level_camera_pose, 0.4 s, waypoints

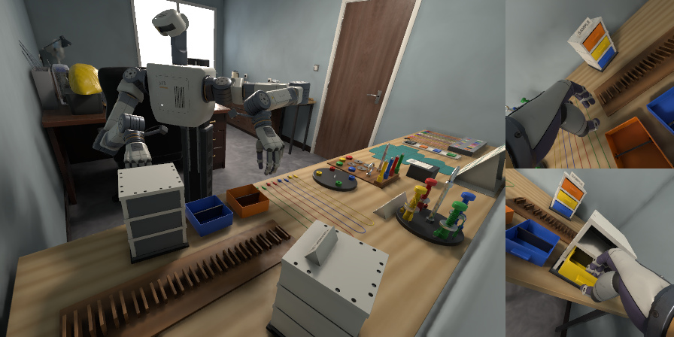R -319 408 660, 15 96 -25, 46 -29 -84, 16, tips 15 30 125, 22 60 125, 5 60 125, -12 70 122, -28 72 109. L 69 333 683, 1 100 -4, -51 4 86, 30, tips 15 -24 124, 23 -69 125, 6 -69 125, -10 -40 66, -21 -39 60. Base. Camera 1314, 4 44 90, 100 -8 0
R420602415515596475546471416016t500500500i500500500m500500500r500500500l500500500 L517583421501600496449504586030t500500500i500500500m500500500r500500500l500500500 B500500500

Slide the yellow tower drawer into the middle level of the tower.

R420602415515596475546471416002t499501500i499499500 Li500499500l500500499
